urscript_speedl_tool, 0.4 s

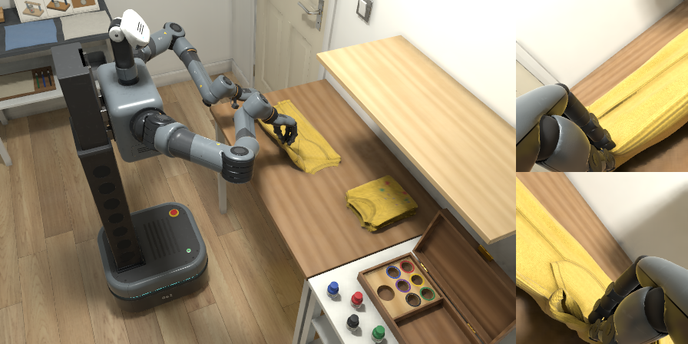R 138 1189 1311, 15 97 -17, 89 -6 46, 0, tips 16 39 124, 24 51 125, 6 52 126, -13 48 121. L 27 1243 1545, 21 97 12, -85 24 -47, 0, tips 15 -37 124, 24 -50 125, 6 -50 125, -13 -48 121. Base. Camera 1300, 2 72 69, 100 -3 0

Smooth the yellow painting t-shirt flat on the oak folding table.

speedl(in_tool([-0.001, 0.056, -0.006, 0.21, 0.03, -0.07]), a=5) # right
rq_move(254) # right
set_thumb([0.000, 0.000, 0.000]) # right
set_index([0.000, 0.000, 0.000]) # right
set_middle([0.000, 0.000, 0.000]) # right
set_ring([0.000, 0.000, 0.000]) # right
speedl(in_tool([0.000, -0.031, -0.002, -0.31, 0.03, 0.05]), a=5) # left
rq_move(255) # left
set_thumb([0.000, 0.000, 0.000]) # left
set_index([0.000, 0.000, 0.000]) # left
set_middle([0.000, 0.000, 0.000]) # left
set_ring([0.000, 0.000, 0.000]) # left
set_base([0.000, 0.000, 0.000])
